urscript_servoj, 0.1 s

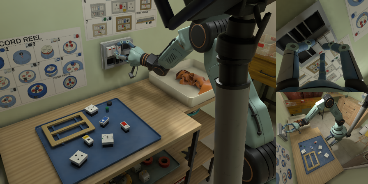R joints 12 25 100 -38 -54 -1, 709 -22 240, 95 32 1, -16 45 88, 32, tips 0 -30 147, 8 4 139, -27 17 147. Torso joints 149. Base. Camera -199 530 663, 68 -51 -53, -59 -81 1
servoj([0.2063, 0.4294, 1.7397, -0.6654, -0.9465, -0.0156])
rq_move(198)
set_thumb([0.000, -0.030, 0.147])
set_index([0.008, 0.004, 0.139])
set_middle([-0.027, 0.017, 0.147])
set_torso([0.149])
set_base([0.000, 0.000, 0.0000])

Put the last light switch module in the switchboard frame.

servoj([0.2042, 0.4459, 1.7099, -0.6698, -0.9348, -0.0072])
rq_move(226)
set_thumb([0.000, -0.014, 0.141])
set_middle([-0.012, -0.003, 0.139])
